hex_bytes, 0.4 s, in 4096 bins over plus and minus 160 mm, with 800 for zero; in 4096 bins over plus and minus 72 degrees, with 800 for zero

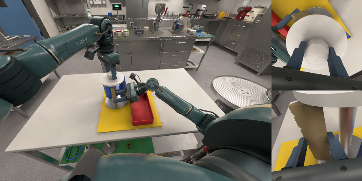R -108 392 369, -93 34 -10, -11 0 99, 41. L -123 281 422, 0 100 1, -68 -1 73, 42. Base. Camera 1367, 0 68 74, 100 0 0

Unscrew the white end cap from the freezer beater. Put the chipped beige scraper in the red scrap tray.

8488027EA800800800B6DA359356F97AF7C084DB43800800800
